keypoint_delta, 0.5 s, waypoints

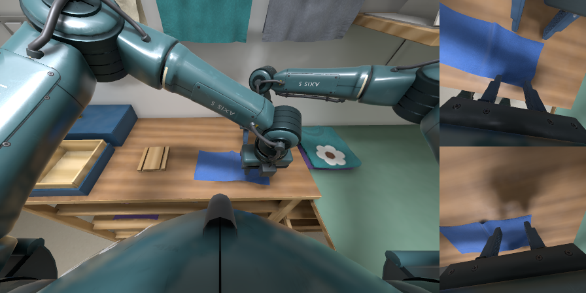R 118 374 347, 1 98 -21, 100 -1 2, 47. L 109 373 239, 0 98 21, 100 -1 2, 47. Base. Head 0 48. Camera 427, 0 74 67, 100 0 0

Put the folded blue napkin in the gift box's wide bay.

R504500501 L504499501500500500500500500 B500500500
